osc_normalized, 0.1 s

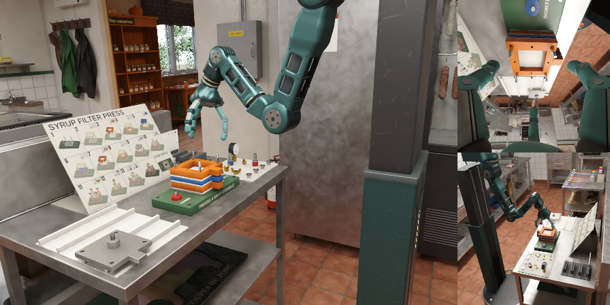R 449 38 193, -5 40 -91, -89 40 22, 126, tips 0 -72 153, 62 36 153, -61 35 153. Base. Camera -231 902 435, 53 -80 -27, -84 -54 -4

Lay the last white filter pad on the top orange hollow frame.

[0.095, -0.065, 0.056, 0.170, 0.081, -0.166, -1.00, 0.000, -0.012, -0.003, 0.008, 0.005, -0.003, -0.008, 0.005, -0.003, 0.000, 0.000, 0.000]
